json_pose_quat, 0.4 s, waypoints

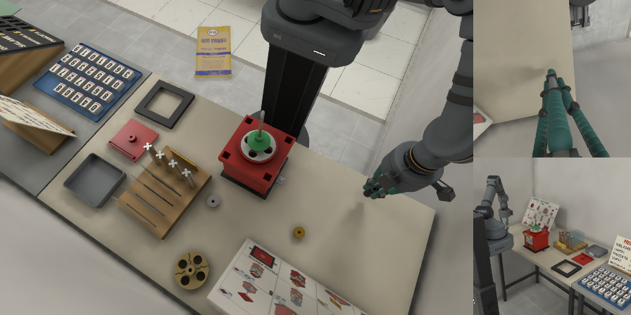R 384 410 70, 0 0 -100, -87 -50 0, 19. Base. Camera 755 191 754, -35 -21 -91, -50 86 -1
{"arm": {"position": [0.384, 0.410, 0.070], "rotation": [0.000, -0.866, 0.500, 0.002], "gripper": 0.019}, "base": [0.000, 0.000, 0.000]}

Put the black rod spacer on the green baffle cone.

{"arm": {"position": [0.441, 0.324, 0.194], "rotation": [-0.001, -0.866, 0.500, 0.003], "gripper": 0.001}}
